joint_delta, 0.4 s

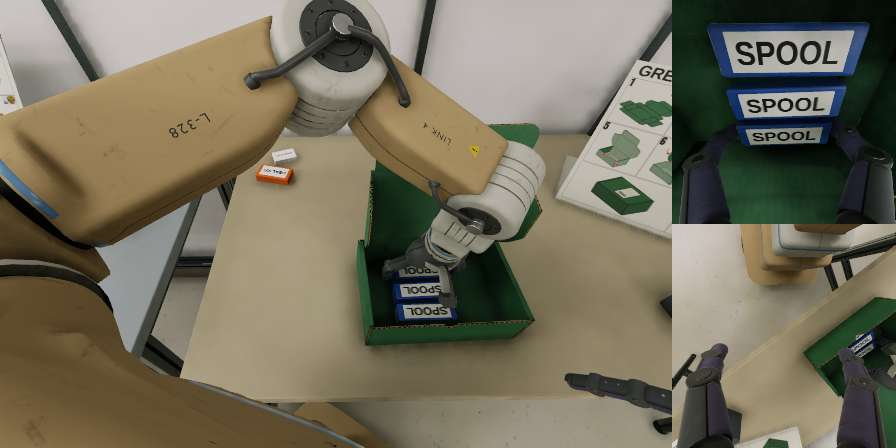R joints 115 48 -101 141 -68 7 99, 297 -206 953, 10 25 -96, 6 96 26, 126, tips 0 -75 146, 0 74 147. L joints 102 -12 -125 78 -65 5 126, 432 75 828, 21 15 -97, -58 81 0, 103, tips 0 60 146, 0 -59 147. Torso joints 475. Base. Head 32 50. Camera 89 39 1339, 54 35 -77, 54 -84 0

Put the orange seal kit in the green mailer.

Ri500500500 L513506512517491505506500t500500500i500500500
